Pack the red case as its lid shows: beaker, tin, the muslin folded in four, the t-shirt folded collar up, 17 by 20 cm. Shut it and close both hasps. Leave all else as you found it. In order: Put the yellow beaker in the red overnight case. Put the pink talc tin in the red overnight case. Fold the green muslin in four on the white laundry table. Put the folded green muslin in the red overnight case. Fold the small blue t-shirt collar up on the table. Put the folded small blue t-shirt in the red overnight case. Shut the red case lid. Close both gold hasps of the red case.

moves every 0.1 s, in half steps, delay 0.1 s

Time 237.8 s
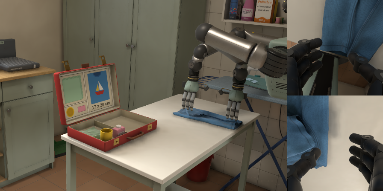C517 R575646698497600496461495408049t500466645i523532647m500532647r477532647e640547732 L631649678497600496539505592044t500532645i523470646m500470647r477470647e577539653

R538496525502482500500t500502500i500498500r500498500 L494498491502484498500t500499500i500501500r500501500
R551494534502476500500t500502500i500499500r500499500 L492498488504478499500
R562494538502470500500t500506499i500497500m500496499r500497500 L490498486505472497500
R572494540502466500500t500501500i500500501m500499500r500499500 L489498484505466497500e480502468
R575496536500464498500t500505499i500497500m500497500r500497500 L489498484505464497500
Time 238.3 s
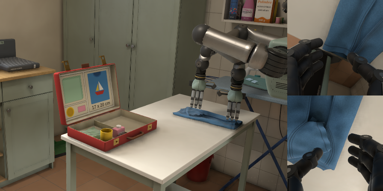C517 R588645708497600497484497401041t500471644i523529646m500529646r477530646e649542745 L628649675500600500517500599042t500531645i523471646m500471647r477471647e572540647

R573498532500464498500t500498500i500499500m500500501r500499500 L492498486505464497500
R568498527502462500500e544478539 L494498489505464497500
R567498521502462500500t500498501e542478534 L496498491503464496500
R570498517500462500500e543484532 L497498493503464496500
R573502514500464500500e545488533 L499500496500464498500
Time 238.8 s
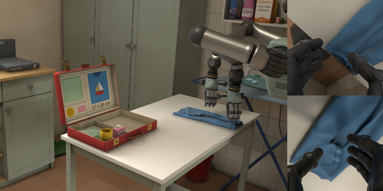C517 R607644715497600497520498402042t500470645i523528647m500529647r477529646e661537757 L627649672503600503483497598042t500531645i523471646m500471647r477471647e568542640

R573502510500464502500 L499500496500464498500
R570502505500464502500 L498498498500464498500
R569504499500462502500 L499500496500464498500
R567504490500462502500 L501500496500464498500
R565504478500464502500 L501500496500464498500
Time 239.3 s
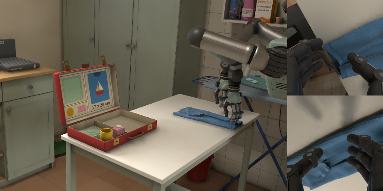C517 R625646717496600496552499415042t500469645i523528647m500529647r477529646e673535765 L626649671503600505451498587042t500531645i523471646m500471647r477471647e566543637

R562508465500464502500e511498506 L500502498501464496500
R553516443500464502500e487504495 L502504500501464496500
R545522425500466502500e462516485 L506508503501464496500
R535524423500470502500e450518474 L509512508500468498500
R523524431500478502500e447518470 L510516512500474498500
